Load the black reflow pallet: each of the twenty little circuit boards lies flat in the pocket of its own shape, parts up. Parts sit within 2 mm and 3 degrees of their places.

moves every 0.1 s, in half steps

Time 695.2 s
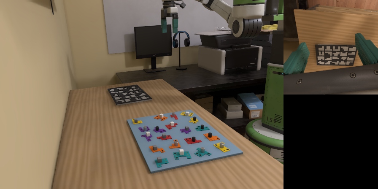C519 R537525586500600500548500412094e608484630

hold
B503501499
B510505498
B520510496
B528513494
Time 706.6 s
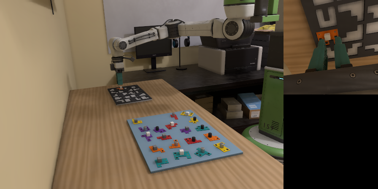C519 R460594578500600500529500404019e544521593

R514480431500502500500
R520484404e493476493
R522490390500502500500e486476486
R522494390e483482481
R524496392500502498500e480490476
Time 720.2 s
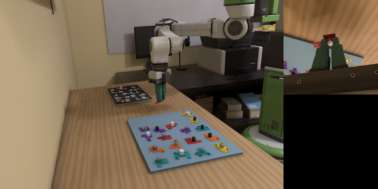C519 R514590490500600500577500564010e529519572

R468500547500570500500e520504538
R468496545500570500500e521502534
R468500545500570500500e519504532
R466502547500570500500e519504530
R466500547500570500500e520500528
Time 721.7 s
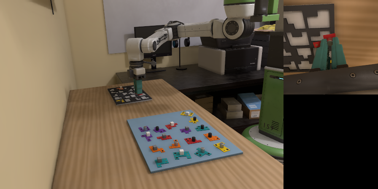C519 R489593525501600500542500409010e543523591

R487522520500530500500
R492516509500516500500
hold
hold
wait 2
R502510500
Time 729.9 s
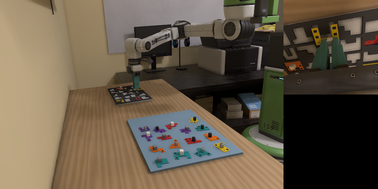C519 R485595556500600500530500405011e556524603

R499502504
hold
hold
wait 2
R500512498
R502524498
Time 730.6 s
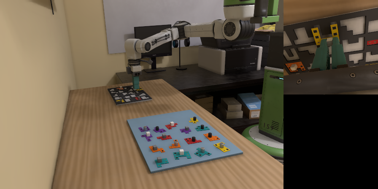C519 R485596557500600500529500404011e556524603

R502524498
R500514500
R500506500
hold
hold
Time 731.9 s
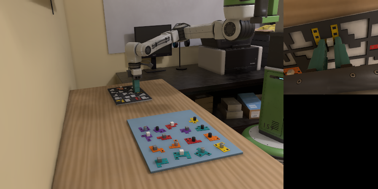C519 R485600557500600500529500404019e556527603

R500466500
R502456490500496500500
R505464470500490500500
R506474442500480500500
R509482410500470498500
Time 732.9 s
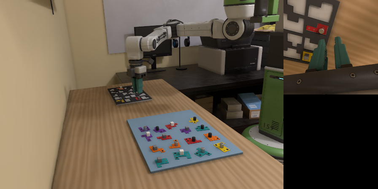C519 R488590518500600500572500431019e541521589

R511498384500454500500e443496430
R511498384500454500500
R511498386500452500500
R511500386498452500500
R511502384498454500500e459504416
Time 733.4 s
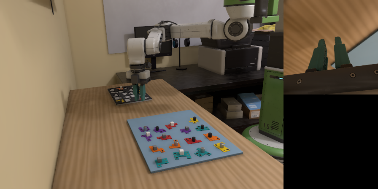C519 R491590488501600500595499467019e527522569

R511502384500454502500e461500406
R511502384500452502500e466498403
R511504386500452500500
R511502386498454500500
R511506388498454500500
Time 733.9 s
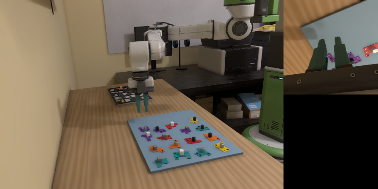C519 R494591458501600500600499510019e518523543

R510512394500456502500e490510401
R509516410500464502500e496506416
R507522436500474500500
R504520466500486500500
R500510486
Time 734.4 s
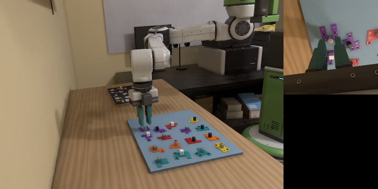C519 R496596441500600501594499534019e517526523

hold
R500500500498500500500
hold
R502500502
R500512502
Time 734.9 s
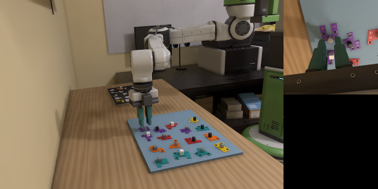C519 R496596440500600500594500534019e517526523

R500522502
R500522500
R502514500
R500508500
hold
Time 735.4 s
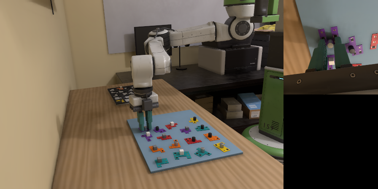C519 R496601441500600500594500534019e517529523

hold
R500498500500500500488
hold
hold
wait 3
R502496500
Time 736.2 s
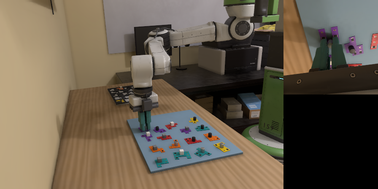C519 R496600441500600500594500534010e517529523

R502478500
R499458504
R495456519500506500500e497468518
R491468541500512500500
R486478573500520500500
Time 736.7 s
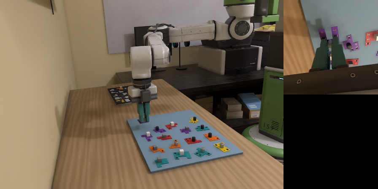C519 R495593445500600500595500530010e517524528

R481486600500528500500
R477490614500536500500
R477494616500538498500
R477496616502538498500e523484595
R477496616502538500500e526480589
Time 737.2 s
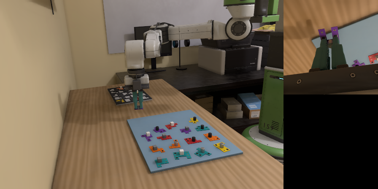C519 R489590473500600500600500500010e521522553

R477496614502540500500e530488588
R479498614500540498500e535498583
R477498614500540500500e537496579
R477500614500538500500e540496576
R477500614500538500500e541498568
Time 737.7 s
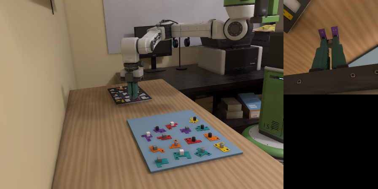C519 R483590503500600500594500465010e530521575

R477500616500538500500e542498564
R477500614500538500500e541496558
R477502614500540500500
R477500616502540500500
R479500616502538500500
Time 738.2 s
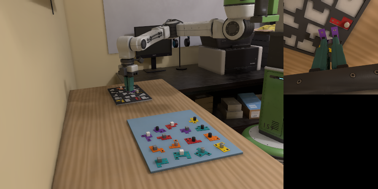C519 R477590533500600500575500434010e541521590

R477502614500538500500e535496536
R477502614500538500500
R477504614502538500500
R477506614502538500500
R478510610500538500500e518506515
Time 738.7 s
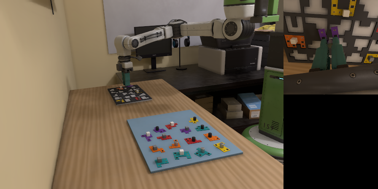C519 R472591560500600500552500414010e549522597

R479512600500534500500e509506508
R485518577502526500500e505510505
R492522549502518500500e500512500
R496516524
R497500508
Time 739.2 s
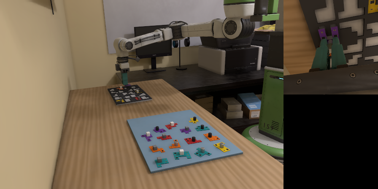C519 R468595580501600500529500404010e550524598

hold
hold
hold
hold
R500512500
R500524500
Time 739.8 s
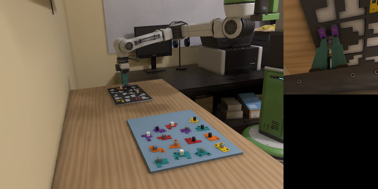C519 R467596580500600500529500404010e550525598

R500524498
R500516498
hold
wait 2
R500498500500500500510
R500500500500500500508
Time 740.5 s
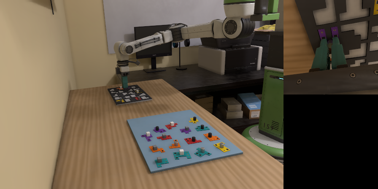C519 R467600580500600500529500404010e550527598

hold
hold
hold
hold
R502494500
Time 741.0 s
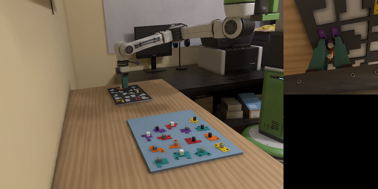C519 R467600580500600500529500404018e550527598

R502476500
R500460498
R507460483
R515468460e505478505
R528478430e505480505
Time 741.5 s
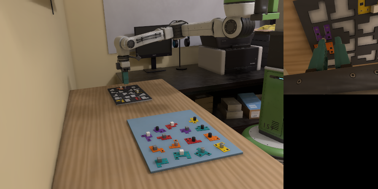C519 R469592575500600500529500404018e551523599

R538484405e502488502
R544492392e500494500
R543492390e491496492
R543496390e486498487
R543496390e479498482
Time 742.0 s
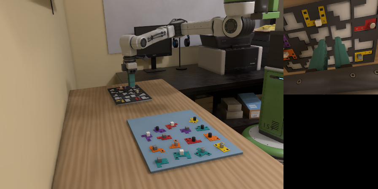C519 R481590547500600501529501404018e550521598

R545500390498498500500e477500480
R543496390e468502470
R542494392e465500466
R544502392e459506457
R544502392e457506452
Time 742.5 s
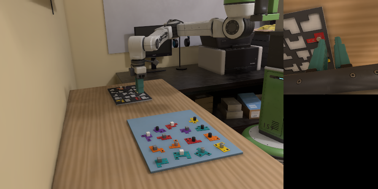C519 R492590518500600500530500405018e541521590

R543498390
R542498392
R542502392
R544500392e454502425
R545500390
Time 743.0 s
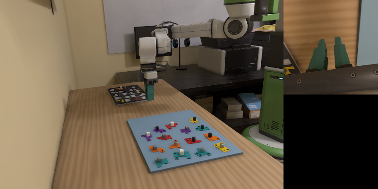C519 R503590489500600500530500405018e529523573

R544502392
R543504390
R542504392e466508403
R542506392e471506404
R541508397e478510403
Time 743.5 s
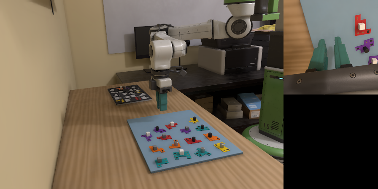C519 R514591461500600500530500405018e520525549

R538512405500498500500e485514410
R530520428e491516430
R518522452e497518455
R508516477e499512480
Re499502492
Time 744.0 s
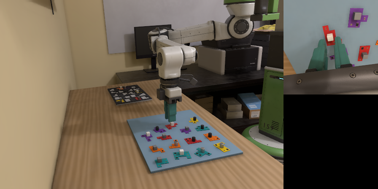C519 R520596447500600500531500405018e518529533

R502500500
hold
hold
R500512500
R500524500
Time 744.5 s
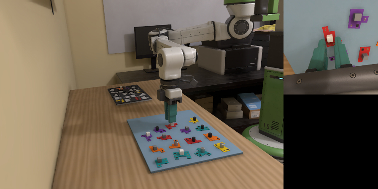C519 R520597447500600500531500405018e518529533

R502524500
R502514502
R500506502
R500502500
hold
R500500500500500500488
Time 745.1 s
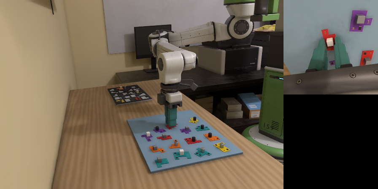C519 R520600447500600500531500405018e518532532

hold
hold
hold
hold
hold
R502496500
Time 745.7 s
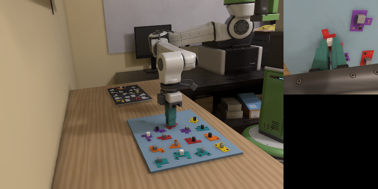C519 R520600447500600500531500405011e518532533

R502478500
R500458502
R491456517500494500500
R482468536500488500500e500470535
R469480562500480500500
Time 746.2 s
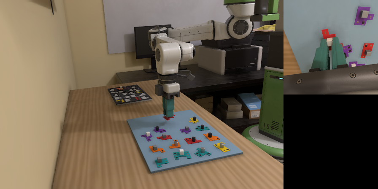C519 R518592452500600500536500407011e518527536

R460484584500472500500
R454490596500466500500
R451492597500464500500e522484587
R452496595500464500500e526482585
R454496596500464500500
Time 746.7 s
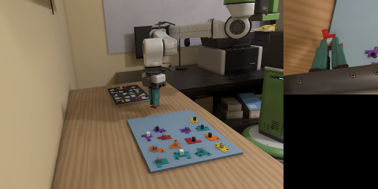C519 R505590477500600499563499422011e523523559

R456498596502462500500
R453498598502462500500
R451500597502462500500e534486564
R451500597500462500500e533484558
R454498596500462500500
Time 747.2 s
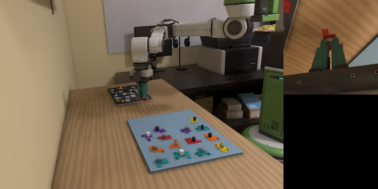C519 R493590502500600500585500448011e531520577

R454498596500462500500
R454498596502462500500
R454500596502464500500e528492537
R454502596500464502500e527494533
R453502598500462502500e525494531
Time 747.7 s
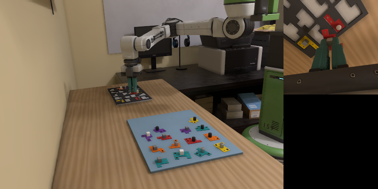C519 R482590525500600500597500476011e539519588

R453502598500462500500e520498524
R452502595500462500500e515498517
R452502595502462502500
R454506594502462502500
R456510592500464500500
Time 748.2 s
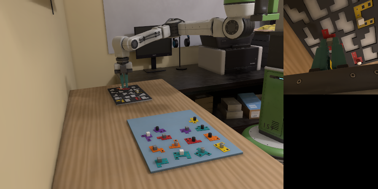C519 R469591552500600500599500513011e544520592

R460512584500466500500
R469518564502474500500e494508499
R479522541502484502500e495506495
R488516520500492502500e498506498
hold
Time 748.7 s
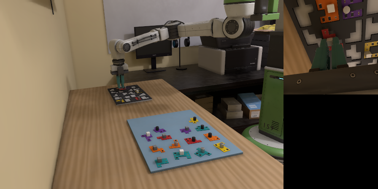C519 R463596565500600500596500529011e543522592

hold
hold
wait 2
R500512500
R500524500
R500524500
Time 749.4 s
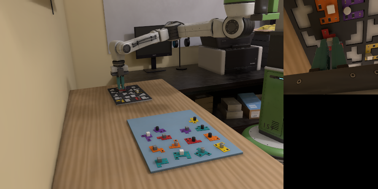C519 R463597565500600500596500529011e543524592

R500514498
hold
R502502500
hold
R500500500
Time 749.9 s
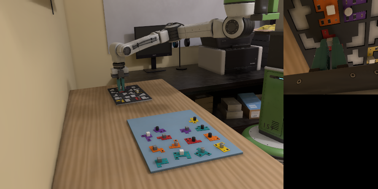C519 R463600565500600500596500529011e543525591

hold
R500500500500500500510
R500498500500500500508
hold
hold
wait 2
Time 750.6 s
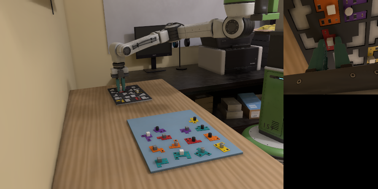C519 R462600565500600500596500529019e543525591

R502488500
R502468500
R504458490
R508462475
R519474448500498498500e496480497
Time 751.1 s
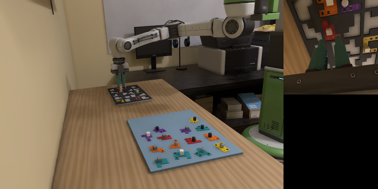C519 R464593561500600500596500529019e544522592

R528482419500496500500e495482495
R535488400500496500500e489486490
R538492397500496500500e484494487
R538496397500496500500e479498478
R538496397500496500500e476496474
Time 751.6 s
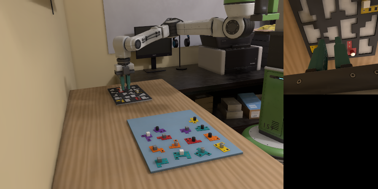C519 R473590536499600500595500533019e541519589

R538498395500496498500e473496469
R538496397498496500500
R538498397498494500500
R538498397
R536500394500496500500e463498445
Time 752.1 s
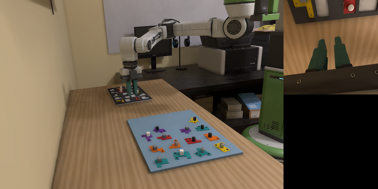C519 R483590508500600500593500536019e533520579

R536500396500496500500
R538500397500494500500
R538500397
R538500397500496500500e469502432
R538500397500496500500e468500422
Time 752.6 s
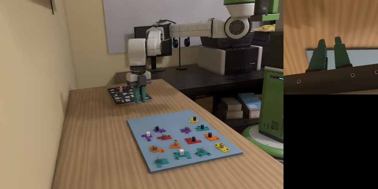C519 R492590481499600500592500540019e524520563

R538502397500494500500e471502418
R538504397e475506417
R538504397498496498500e480508415
R536502396498496500500e484508412
R535508398500494500500e489510411
